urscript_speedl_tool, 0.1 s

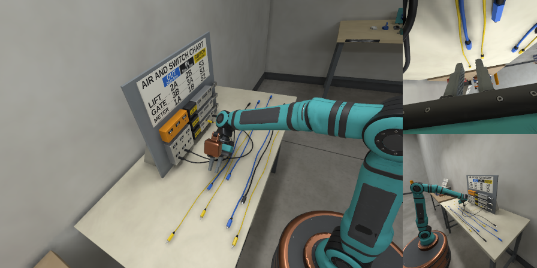R -37 682 544, -37 65 -66, 87 0 -49, 22. Camera 756, -9 65 75, 99 13 0

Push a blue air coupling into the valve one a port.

speedl(in_tool([0.000, 0.000, 0.000, 0.00, 0.00, 0.00]), a=5)
rq_move(205)
